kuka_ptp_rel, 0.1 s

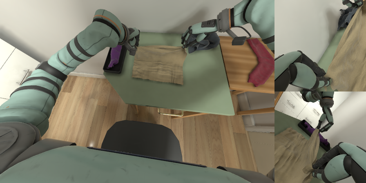R joints 68 63 -37 98 128 -77 -15, 560 -151 881, 3 18 -98, 21 96 18, 0, tips 11 34 104, 18 44 106, 4 45 105. L joints 65 43 -36 121 69 -104 79, 553 74 864, 16 -6 -99, -91 37 -17, 0, tips 13 -32 105, 17 -43 106, 3 -39 106. Torso joints 128. Base. Camera 209 9 1203, 33 8 -94, 13 -99 -4

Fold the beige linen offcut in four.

R: PTP_REL {A1 -1.25, A2 0.33, A3 0.11, A4 1.46, A5 -0.92, A6 1.04, A7 0.05}
L: PTP_REL {A1 -0.88, A2 0.07, A3 -0.33, A4 0.88, A5 -0.77, A6 0.05, A7 0.42}
L: GRIP(0.2)
